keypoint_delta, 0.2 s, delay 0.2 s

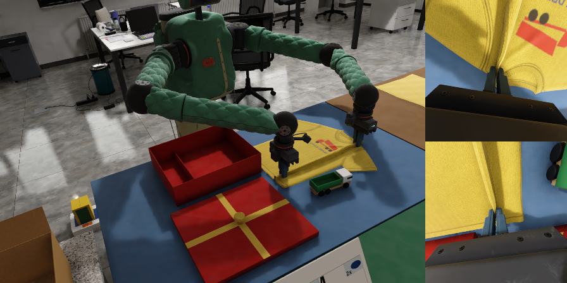R 185 742 916, 0 100 1, 43 0 -90, 5. L 510 742 1072, 0 100 0, -43 -1 90, 5. Camera 761, -5 53 84, 99 10 0

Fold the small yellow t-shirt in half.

R507468504498500503502500495 L507468504499500504503500496
